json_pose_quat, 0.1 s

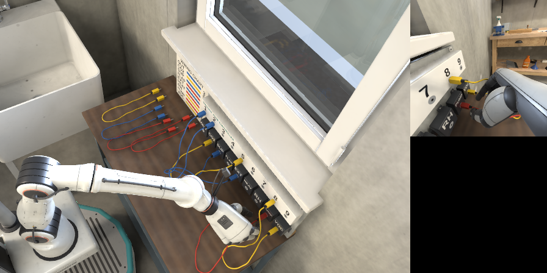R 666 -408 95, 65 -3 -76, -4 -100 0, 12, tips 21 43 177, 21 90 178, 9 62 105, -14 57 93, -30 55 85. Base. Camera 226 -631 1248, 35 43 -83, 83 -56 7
{"arm": {"position": [0.666, -0.408, 0.095], "rotation": [0.008, 0.939, -0.019, 0.344], "gripper": 0.012, "thumb": [0.021, 0.043, 0.177], "index": [0.021, 0.090, 0.178], "middle": [0.009, 0.062, 0.105], "ring": [-0.014, 0.057, 0.093], "little": [-0.030, 0.055, 0.085]}, "base": [0.000, 0.000, 0.000]}

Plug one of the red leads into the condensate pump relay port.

{"arm": {"position": [0.655, -0.404, 0.132], "rotation": [0.007, 0.939, -0.019, 0.343], "gripper": 0.018, "thumb": [0.021, 0.038, 0.177], "index": [0.021, 0.095, 0.178]}}
